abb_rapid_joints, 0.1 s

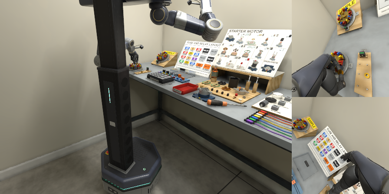R joints 73 77 -49 103 70 -98 17, 462 -373 1237, 0 0 -100, 100 0 0, 96, tips 15 -12 123, 21 106 124, 4 106 125, -13 107 122, -28 104 102. L joints -16 -8 5 117 -15 -76 26, 404 181 932, -2 -1 -100, -97 -26 2, 4, tips 18 -33 106, 19 -60 108, 7 -44 66, -10 -40 59, -21 -40 53. Torso joints 700. Base. Camera -860 -659 1267, 79 46 -40, 50 -87 -1
T_ROB_R: MoveAbsJ [72.5,77.0,-48.7,102.7,70.3,-97.6,16.9], vmax, fine, tool0;
T_ROB_R: g_MoveTo 96.0;
T_ROB_R: Set_thumb [15.0,-12.0,123.1];
T_ROB_R: Set_index [21.1,105.6,124.2];
T_ROB_R: Set_middle [3.9,106.3,125.3];
T_ROB_R: Set_ring [-12.5,106.7,121.6];
T_ROB_R: Set_little [-28.1,104.4,102.2];
T_ROB_L: MoveAbsJ [-16.2,-8.2,4.8,116.7,-14.8,-76.0,26.1], vmax, fine, tool0;
T_ROB_L: g_MoveTo 4.1;
T_ROB_L: Set_thumb [17.6,-32.7,106.0];
T_ROB_L: Set_index [18.6,-59.6,108.2];
T_ROB_L: Set_middle [6.6,-43.9,66.0];
T_ROB_L: Set_ring [-9.6,-39.9,59.1];
T_ROB_L: Set_little [-21.3,-39.8,52.9];
Set_torso [700.5];
Set_base [0.0,0.0,0.0];

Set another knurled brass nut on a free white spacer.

T_ROB_R: MoveAbsJ [72.5,77.0,-48.7,102.7,70.3,-97.6,16.8], vmax, fine, tool0;
T_ROB_L: MoveAbsJ [-9.8,-1.8,14.4,111.1,2.0,-73.0,-1.8], vmax, fine, tool0;
T_ROB_L: g_MoveTo 0.3;
T_ROB_L: Set_thumb [17.6,-34.2,104.7];
T_ROB_L: Set_index [19.2,-55.3,106.4];
T_ROB_L: Set_middle [6.6,-44.9,64.0];
T_ROB_L: Set_ring [-10.4,-40.6,58.7];
T_ROB_L: Set_little [-21.3,-40.8,51.9];
Set_base [0.1,0.1,0.0];
